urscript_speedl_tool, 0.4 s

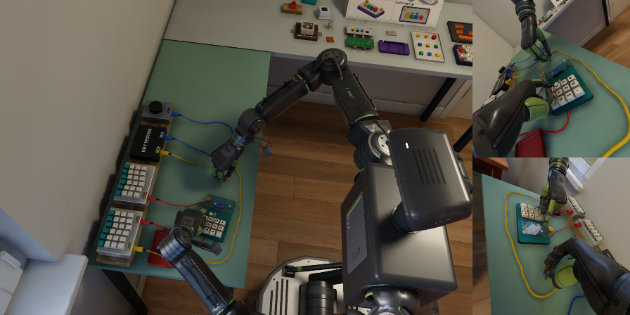R 11 1112 650, -3 100 -5, -79 -5 -61, 8, tips 16 34 124, 23 57 125, 6 57 125, -10 41 61, -21 40 55. L -75 1128 464, 2 99 10, -18 10 -98, 0, tips 33 -78 94, 29 -111 121, 6 -40 64, -10 -38 59, -22 -38 55. Base. Camera 1140, 4 84 55, 100 -4 0

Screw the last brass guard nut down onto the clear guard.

speedl(in_tool([0.000, 0.002, -0.027, 0.00, 0.00, 0.00]), a=5) # right
rq_move(255) # right
set_thumb([0.000, 0.000, 0.000]) # right
set_index([0.002, -0.003, 0.000]) # right
set_middle([0.000, 0.000, 0.000]) # right
set_ring([0.001, 0.003, -0.010]) # right
set_little([-0.001, 0.003, -0.006]) # right
speedl(in_tool([0.000, 0.000, 0.000, 0.00, 0.00, 0.00]), a=5) # left
rq_move(255) # left
set_thumb([0.000, 0.000, 0.000]) # left
set_index([0.000, 0.003, 0.000]) # left
set_middle([0.000, 0.000, 0.000]) # left
set_ring([0.000, 0.000, 0.000]) # left
set_little([0.000, 0.000, 0.000]) # left
set_base([0.000, 0.000, 0.000])
